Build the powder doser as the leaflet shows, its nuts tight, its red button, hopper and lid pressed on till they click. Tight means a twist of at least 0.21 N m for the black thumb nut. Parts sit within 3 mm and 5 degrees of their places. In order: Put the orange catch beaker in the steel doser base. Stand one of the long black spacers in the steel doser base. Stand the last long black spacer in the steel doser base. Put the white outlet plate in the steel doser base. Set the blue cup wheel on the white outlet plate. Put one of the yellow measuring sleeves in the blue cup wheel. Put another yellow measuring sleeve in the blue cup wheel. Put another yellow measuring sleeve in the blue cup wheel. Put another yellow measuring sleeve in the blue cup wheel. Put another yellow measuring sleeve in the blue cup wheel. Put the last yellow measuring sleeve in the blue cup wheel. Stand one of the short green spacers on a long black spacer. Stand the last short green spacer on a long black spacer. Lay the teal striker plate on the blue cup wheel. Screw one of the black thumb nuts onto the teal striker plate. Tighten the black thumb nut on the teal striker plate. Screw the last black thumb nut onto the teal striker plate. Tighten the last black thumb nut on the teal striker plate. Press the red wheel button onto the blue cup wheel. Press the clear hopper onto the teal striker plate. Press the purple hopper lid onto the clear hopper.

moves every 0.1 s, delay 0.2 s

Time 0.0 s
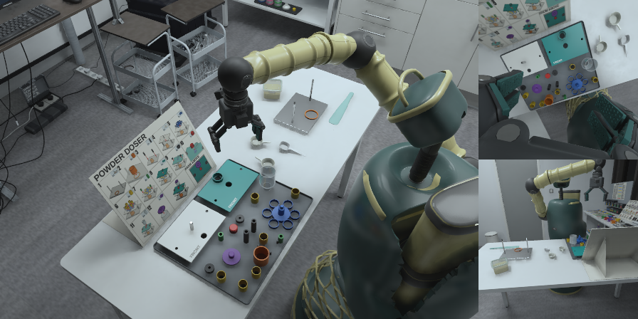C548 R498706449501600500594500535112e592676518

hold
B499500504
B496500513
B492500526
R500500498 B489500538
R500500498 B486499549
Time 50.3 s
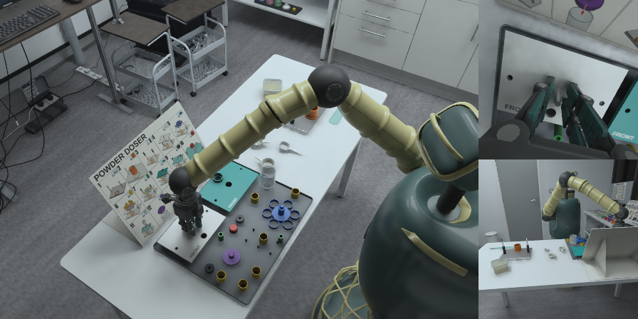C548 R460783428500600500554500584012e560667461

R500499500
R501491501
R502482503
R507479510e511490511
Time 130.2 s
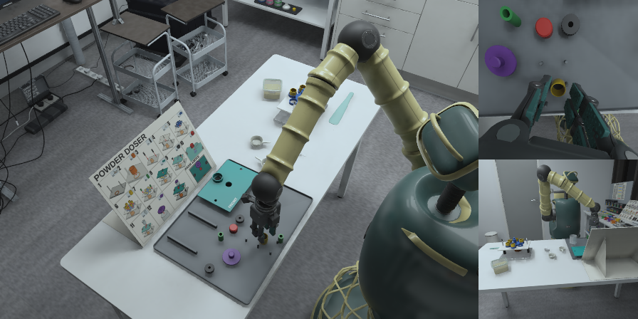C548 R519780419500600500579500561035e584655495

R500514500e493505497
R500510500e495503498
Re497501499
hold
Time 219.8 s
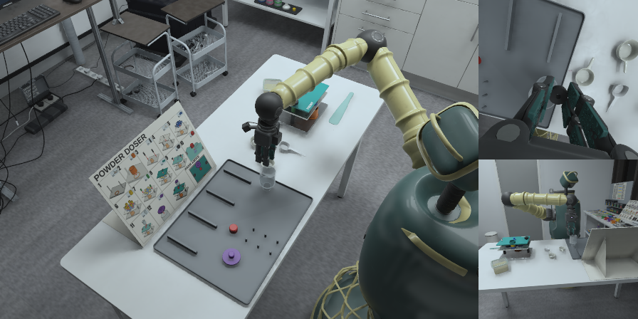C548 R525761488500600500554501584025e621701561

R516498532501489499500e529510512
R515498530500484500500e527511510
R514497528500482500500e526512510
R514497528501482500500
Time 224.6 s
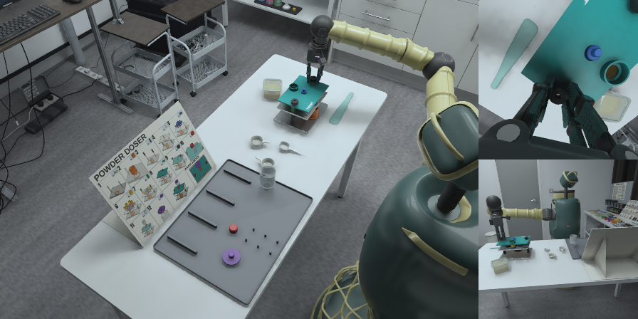C548 R578759594500600500406500535025e693732572

R500502499500550500500
R500502499500550500500e500500500
R500502499499550500500
R500502499499550500500
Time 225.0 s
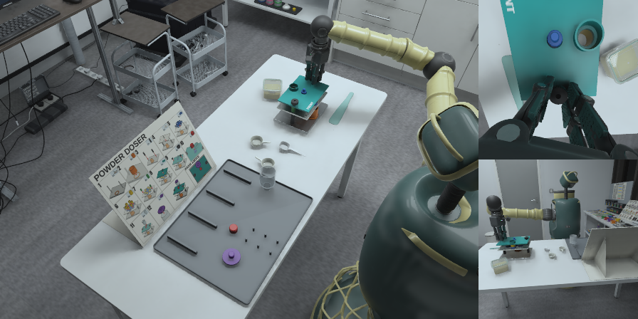C548 R578759594500600500456500590025e693732572

R500502499499551500500e500501500
R500502499499551500500
R500502499499550500500
R500502499499550500500e501500500
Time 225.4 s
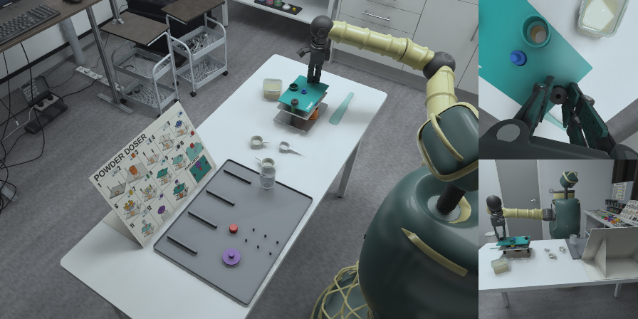C548 R578759594500600500531499595025e693731572

R500502499499550500500
R500502499499550501500
R500502499499550501500e501502500
R500501499499550501500
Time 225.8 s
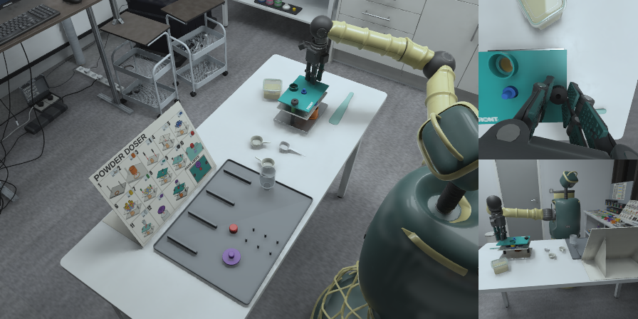C548 R578759594501600501588499547025e693730572

R500501499499551501500
R500501499499551501500
R500501499499550501500e501502500
R500501499499550501500
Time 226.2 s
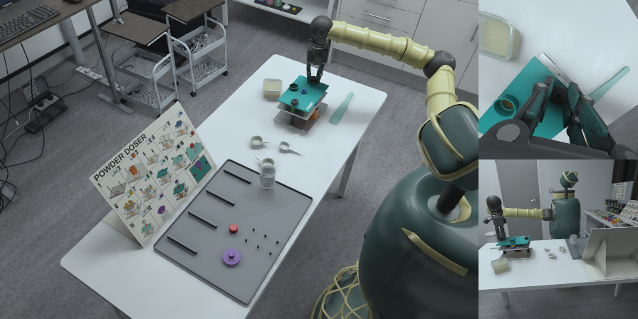C548 R578759594501600500596499473025e693730572

R500501499499550501500
R500501499500550501500
R500501499500548500500e501502500
R500501499500531500500
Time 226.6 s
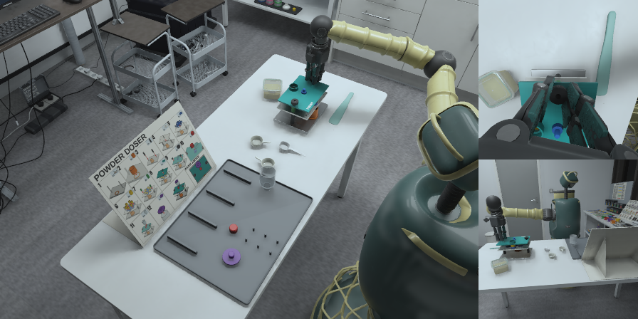C548 R578759594500600500551500414025e693729571

R499501499500511500500
hold
hold
R500501499500479500510
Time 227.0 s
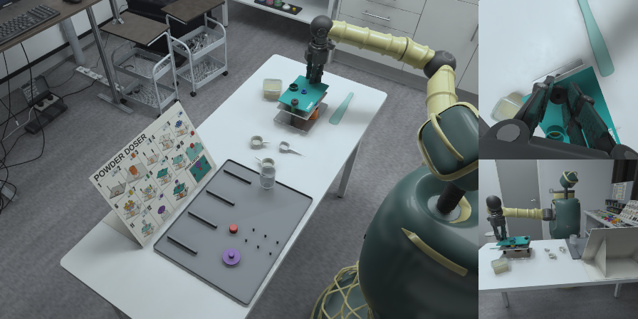C548 R578760594501600500525500403025e693730572

R500501499500457500500
R500501499500449501500
R499499499500449501500e499504501
R500499499500449500500
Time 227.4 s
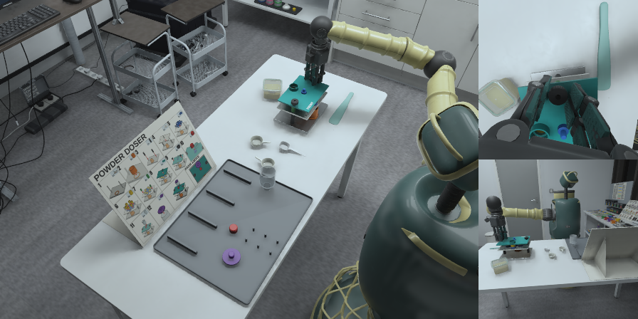C548 R578760594500600499570500429035e693730571

R500500500501449500500
R500498500501450500500
R500499499500450500500e497502501
R499500499500449500500
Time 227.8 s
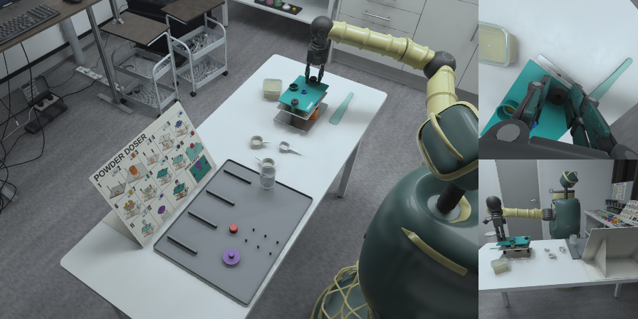C548 R578760594500600500600500499035e693730572

R500500500501449500500
R500499499501449500500
R499499499500449500500e498503501
R499499500500449500500
